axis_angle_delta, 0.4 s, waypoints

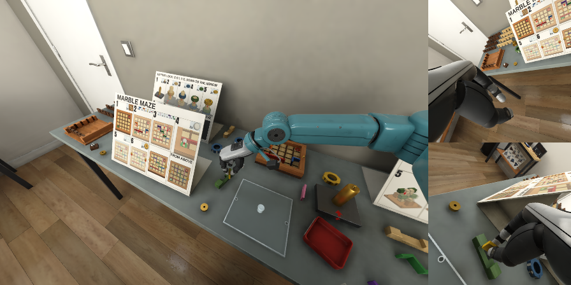R 473 -151 87, 0 0 -100, 45 89 0, 0, tips 15 37 124, 16 54 126, 7 44 69. L 381 423 328, 0 0 -100, -100 0 0, 6, tips 15 -31 124, 16 -62 125, 6 -44 74. Base. Head -14 41. Camera 179 -21 500, 73 -18 -66, -24 -97 0

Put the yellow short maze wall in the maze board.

right position: 2.9 -9.4 0.0; rotation: -0.04 0.02 -1.00 5.6; thumb: 0.0 0.3 -0.1; index: 0.0 -0.4 -0.2; middle: 0.0 0.0 -0.1
left position: 0.0 0.0 0.0; rotation: 0.71 0.69 0.15 0.1; gripper: 0.7; thumb: 0.0 0.1 0.0; index: 0.0 0.0 -0.1; middle: 0.0 0.0 0.0
base: 0.0 0.0 0.0
